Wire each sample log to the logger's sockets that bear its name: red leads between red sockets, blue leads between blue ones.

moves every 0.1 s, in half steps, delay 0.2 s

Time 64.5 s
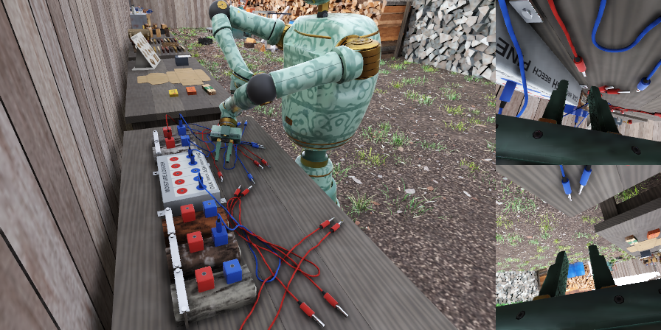C531 R496607582505564577400500506028e470518584 L475633477491565425600508495028e509561463

L484502513513456510500
L491506510508468508500
L498506505504484505500
hold
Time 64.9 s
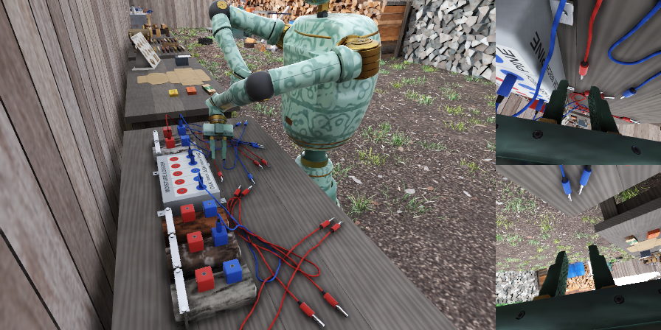C531 R496607583505564577400500506028e470518583 L472632479509572431596513526028e508562468

L500500500
hold
L501502497
L507512480
L511526463500500500496
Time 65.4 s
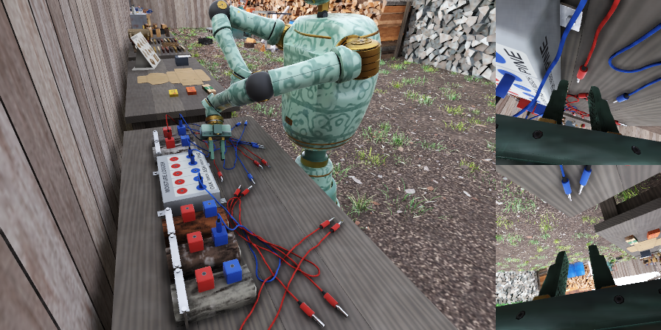C531 R496607582505564577400500506028e470518583 L471633480511573432594514530028e509562468

L512534461
L510536468
L508532482
L502524490
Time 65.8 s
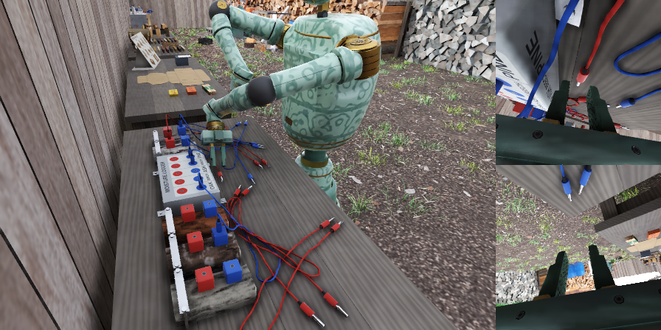C531 R496607582505564577400500506028e470518584 L473639473511573432594514530024e510566463

L501514497500502500500
hold
hold
L500498500500500500494
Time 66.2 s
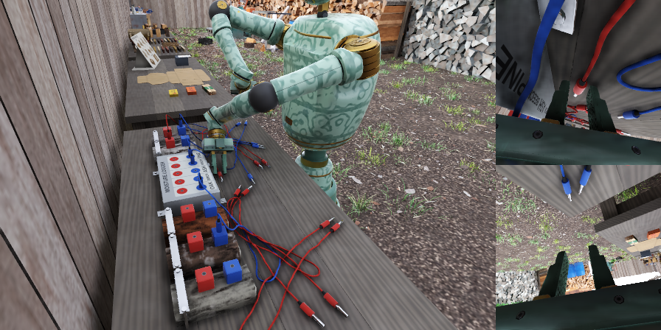C531 R496607582505564577400500506028e470518584 L474643471511573432595514529024e511569463

hold
hold
hold
L503500501498500501482
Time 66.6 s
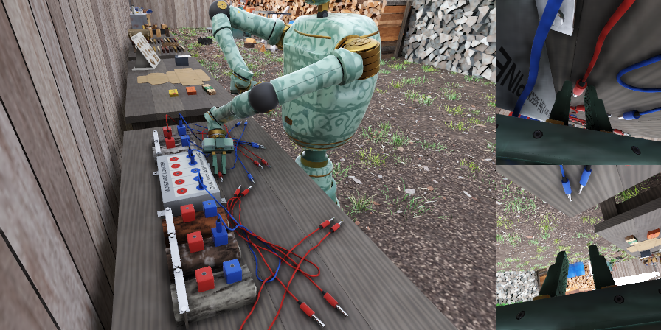C531 R496607582505564577400500506028e470518584 L473643471511573432595514529018e511568463

hold
L502500499500500500500
hold
hold
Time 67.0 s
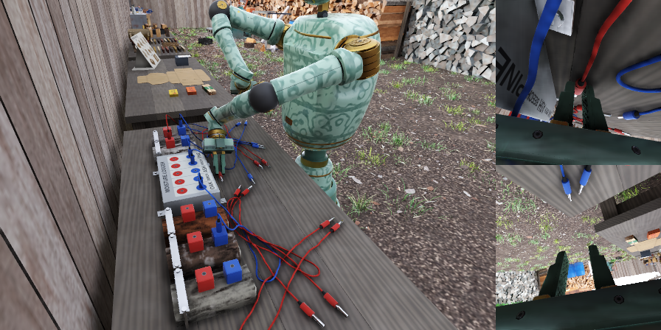C531 R496607582505564577400500506028e470518583 L474643471510572432595514529012e511568463

R500508500 L500484500
R500520500 L497464499503498501500
R501548502e484558502 L491436495512492504500
R501578502e476602514 L487416488524486505500e501442439
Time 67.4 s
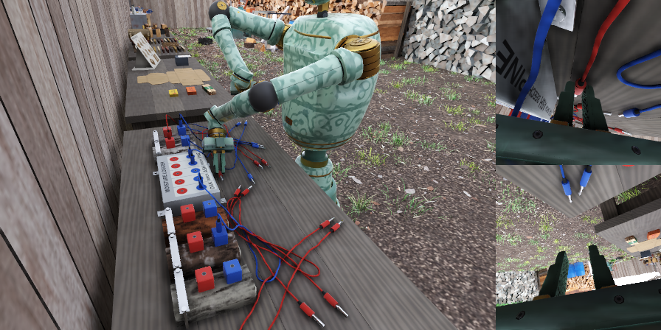C531 R496609582505564577400500506028e469520583 L473640471510573432594514530012e511566461

R500596500e480622519 L477410481534478510500
R498596501e490622524 L472414475543472515500
R501578502e498598522 L467422468547470520500
R501554502e504570520 L464430465546470522500
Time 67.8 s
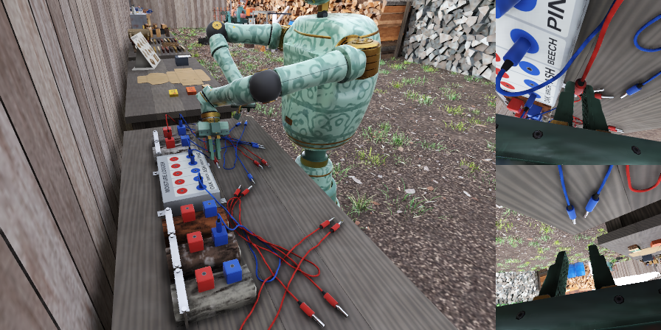C531 R496627582505564577400500506028e465543586 L469622468513587453588512546012e513554446

R500528500e503538514 L462440460545470525500
Re501514508 L458448457544472527500
R502500499500500500500 L460460456541472531500
L460468456538472534500
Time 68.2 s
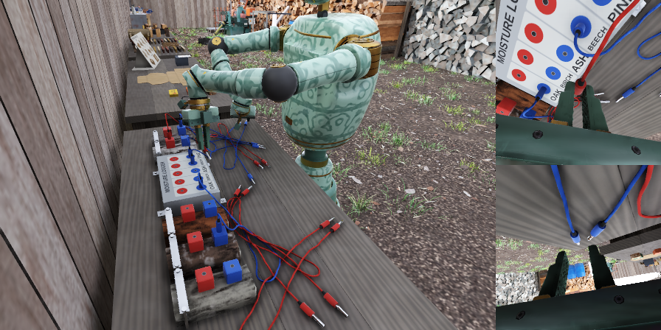C531 R496634583505564576400500506028e466552589 L461609460502599486574507567012e521550430

L462478455538472539500
L465486456536474539500
L470496458533472543500
L472504459529472544500
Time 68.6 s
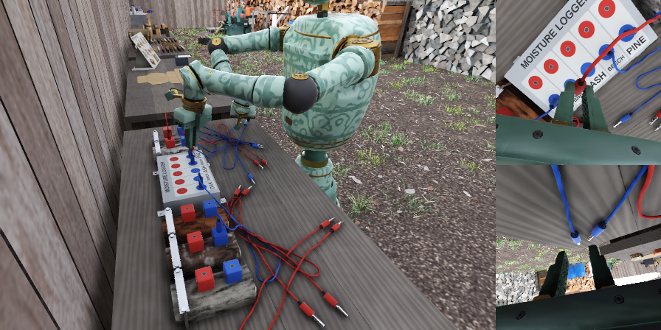C531 R496634582505564577400500506028e466552589 L452604450477597511557504582012e533555419

L477514466525474546500
L481524471524474547500
L485540480518476544500
L490550487513480538500
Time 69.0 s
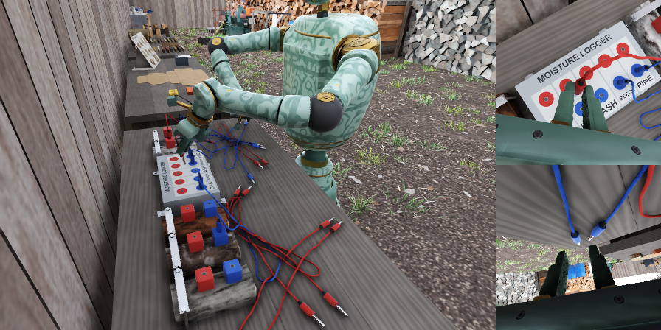C531 R496634582505564577400500506028e466552589 L447606442444580521539503592012e547564411

L493550494507488523500
L497540499504496509500
L500524504
L502510504
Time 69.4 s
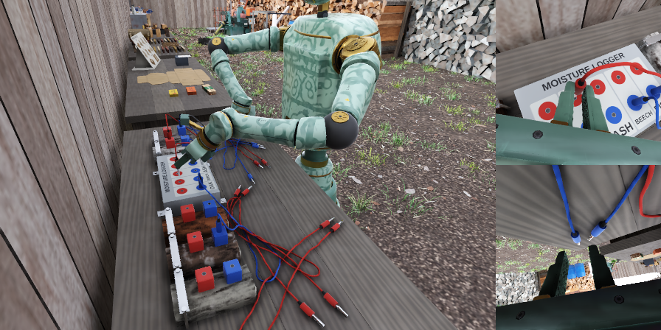C531 R496634582505564577400500506028e466552589 L445615440429567520529503596012e554573411

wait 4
L501498502
hold
hold
hold
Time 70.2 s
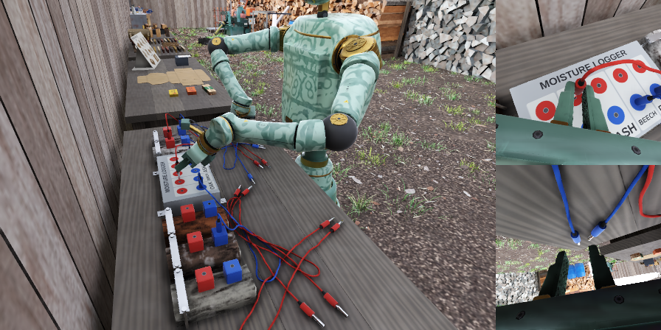C531 R496634582505564577400500506028e466552589 L445616441429568520529503596012e554574411

L500504500
L498510501
L501516502
L501518502
L502518499
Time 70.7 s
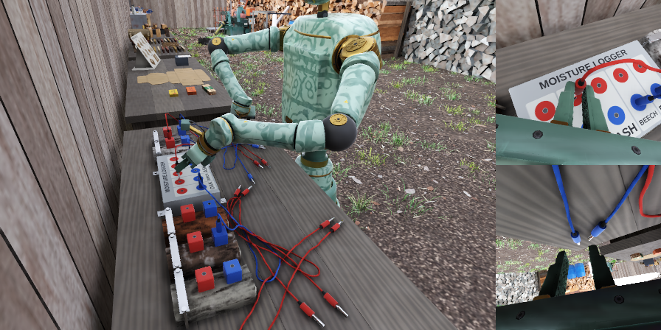C531 R496634582505564577400500506028e466552589 L445618441429567520529503596012e554574412

L502518499
L501512502
hold
hold
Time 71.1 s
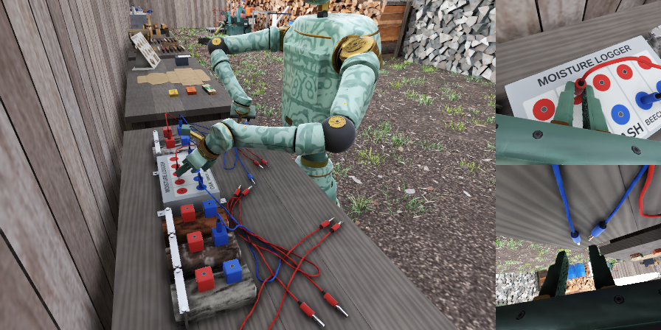C531 R496634582505564577400500506028e466552589 L445622441429567520529502596012e554576413

L500510500
L500520500
L500530500
L500534500
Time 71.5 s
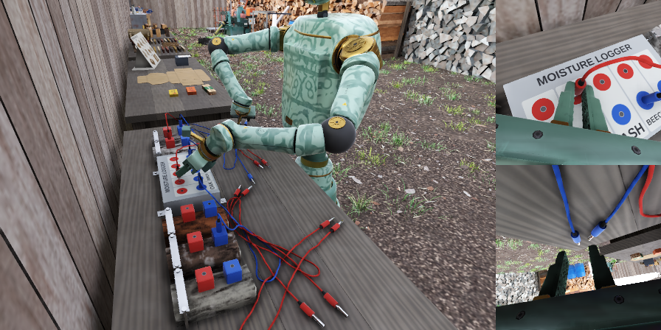C531 R496634582505564577400500506028e466552589 L445622441429567520529503596012e554577413

L500542500
L501544502498500496500
L501530502
hold
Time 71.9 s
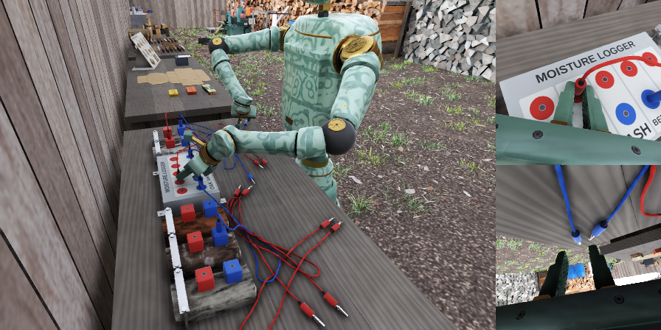C531 R496634583505564577400500506028e466552589 L445627440428566520529503596013e554579414

hold
R500508515500502500500 L501512502
R502516532500504500497e503520540 L501504502
R505522543500504500500e507534560 L501500502
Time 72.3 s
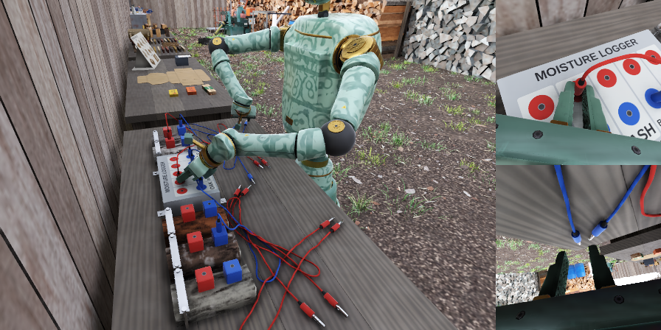C531 R496634583505564576400500506028e466553590 L445627440427565520529503596012e554579414

R506524545500504500500e511538563
R504526535e512534545
R501526519
R501524508
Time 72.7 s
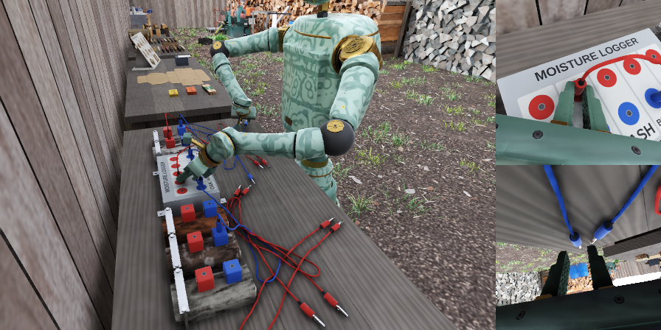C531 R497639591507564576400500510025e468560601 L445627440428567520529502596012e554579414

R502518506
R502510504
hold
R500500500
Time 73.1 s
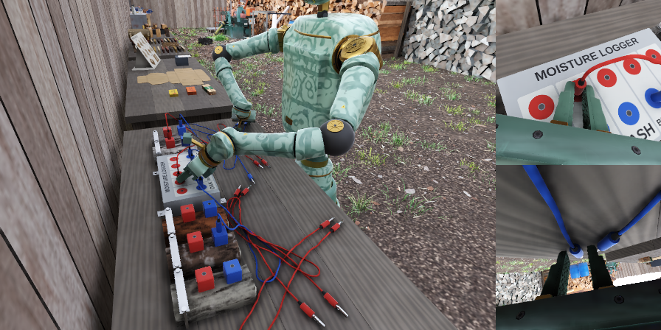C531 R497644593507564576400500510025e469563602 L445627440428567520529502596012e554578414

R500500500500500500493 L501500502499500498516
hold
hold
hold
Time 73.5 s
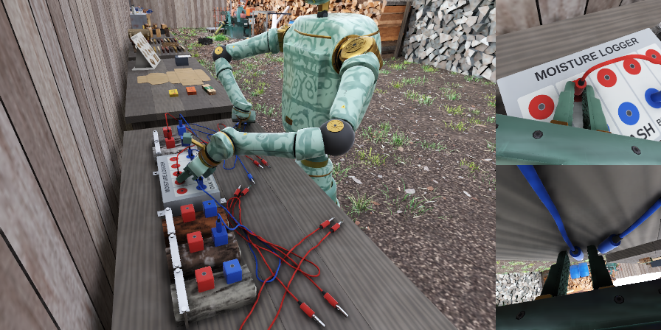C531 R497644593507564576400500510018e469563602 L445627441429567520529502596026e554578414

hold
R500498500500500500482
hold
hold
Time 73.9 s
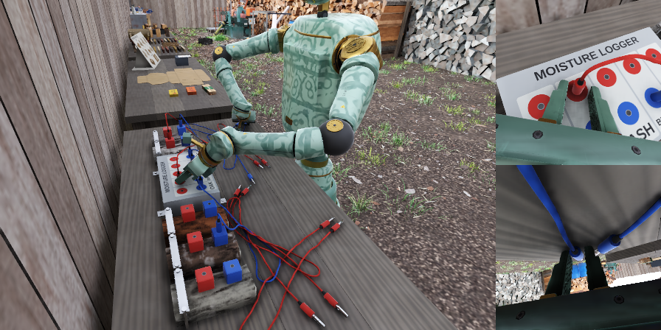C531 R497644593507564576400500510012e469563602 L445627441429568520529502596028e554578414

hold
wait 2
R502484499 L516486496
R500464496498500501500 L533468491
R497436486494502500500 L554448484
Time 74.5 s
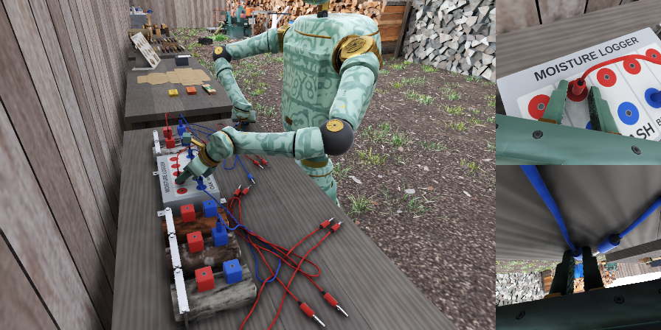C531 R497643593507564576400500510012e468562602 L446626440429567520529502596028e555578413

R495414476489506500500 L568436481499498498500
R488406461481508501500e494418528 L573430477498490490500
R483408449474512504500e502424536 L571430473496480480500
R477414438470512506500 L572436466496470469500
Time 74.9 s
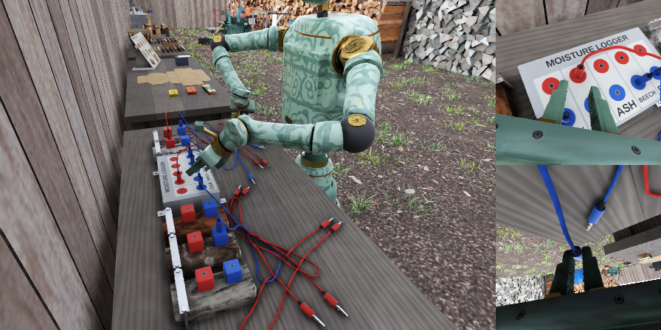C531 R496627588509571570401500513012e467548606 L459614436430569517526503597028e566570406

R474422426467512505500 L576444458497462460500
R471430415468514507500 L582452451499458455500
R471438408468514507500 L579460450502458454500
R469446404468512507500 L572468453505456455500
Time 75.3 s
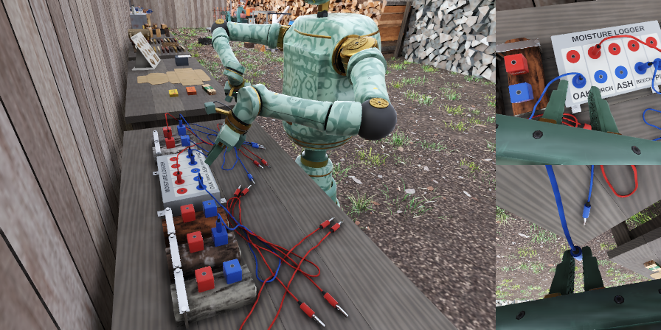C531 R490610573511585551402499522012e468535610 L475602428448586500501501600028e570559401

R468452401469512508500e498484479 L561474460508458456500
R466458397470512510500e495494472 L543482474508464462500
R467464394472512510500 L524490486506474474500
R467470393472510510500 L510496494505486485500
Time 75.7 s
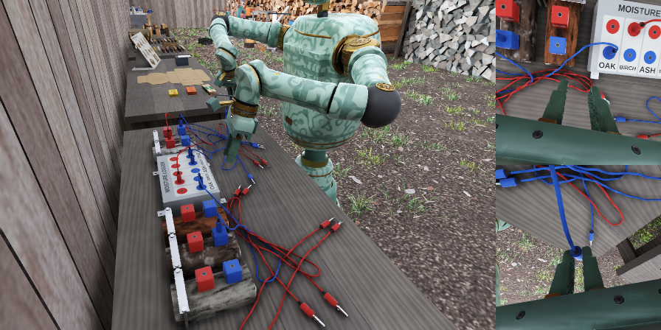C531 R484600552509595530405500531012e468530605 L488596420477597494472500596028e568552401

R466474391470510510500
R467478388470512512500
R466482386470512512500
R466488386471512514500
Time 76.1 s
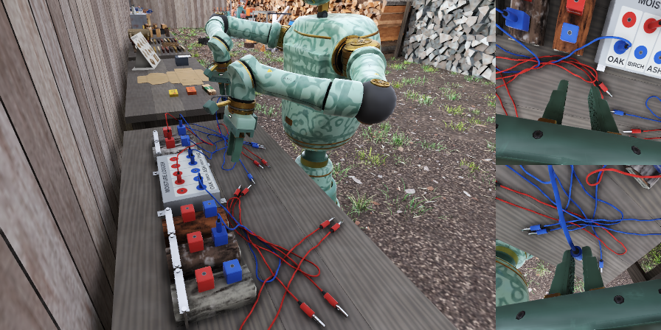C531 R476594529504599510408500539012e466530595 L489596419483598494467500594028e566551401

R464494387471512514500
R466500386472512516500
R466504386470512517500
R466510386468512517500
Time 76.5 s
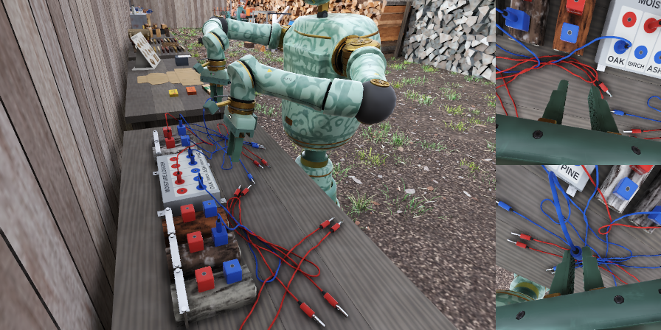C531 R469592505495599491411500546012e466533583 L489596419484598494467500594028e566551401

R467516388469514519500
R469524389468514522500
R470532391466516523500
R473544397463516526500
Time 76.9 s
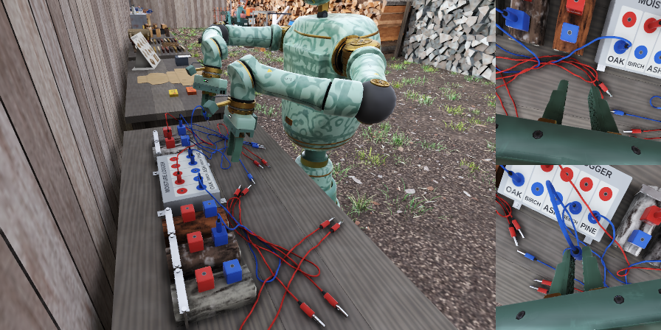C531 R463595481481594471416500555012e468540570 L489596419484598494467500594028e566551401

R475556407464516528500
R480572426471512525500
R486580445479510517500
R493570466489506511500
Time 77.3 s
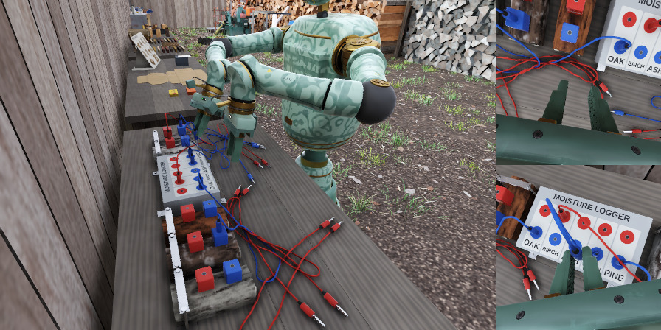C531 R457606462462580454423500564012e472552559 L489596419484598494467500594028e566551401

R497550486
R501526497
R501510502
hold
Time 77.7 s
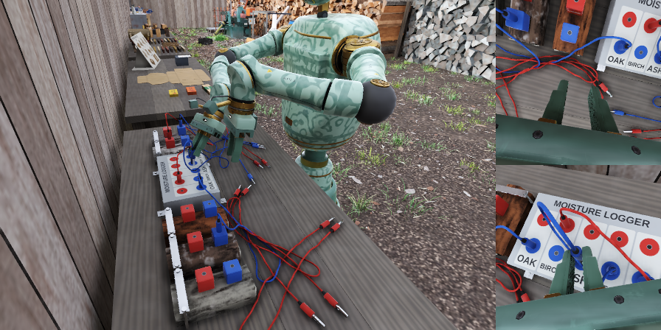C531 R456617457457576451425500566012e476560555 L489596419483598494467500594028e566551401

hold
R501512502
R503522501
R514518497
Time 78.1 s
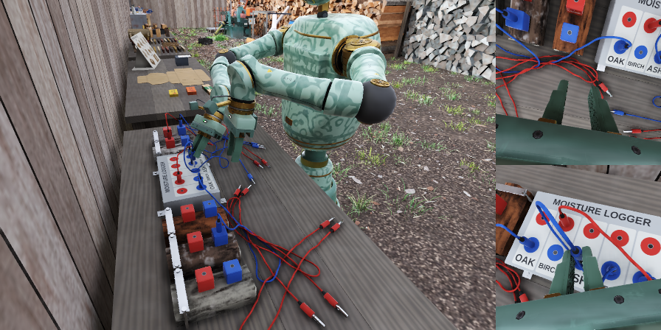C531 R456618457457576451425500566012e476561555 L489596419483598494467500594028e566551401

R525506492
R532500489
R533498486
R533498486
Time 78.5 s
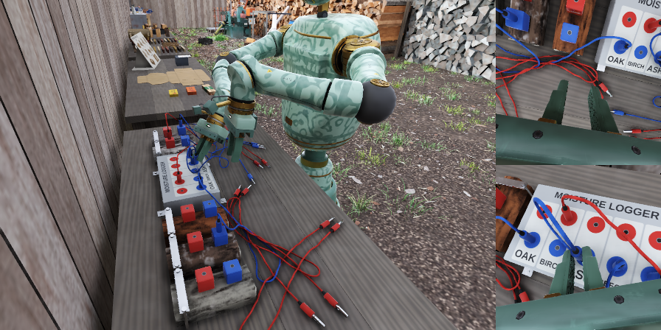C531 R460621456457576451425500566012e478563553 L489596419484598494467500594028e566551401

R530498488
R508494499
R484490509
R469490513
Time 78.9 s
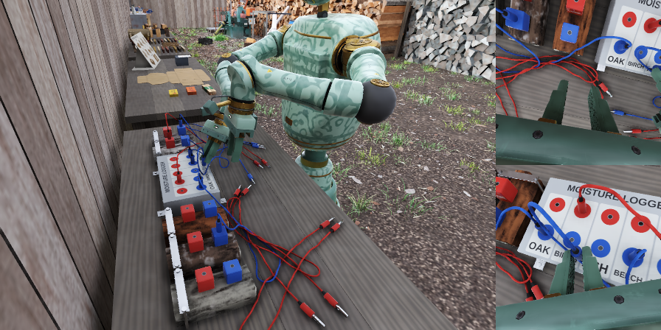C531 R465620454457576452425499566012e479563551 L489596419483598494467500594028e566551401

R469490513
R471490514
R473492513
R483496507
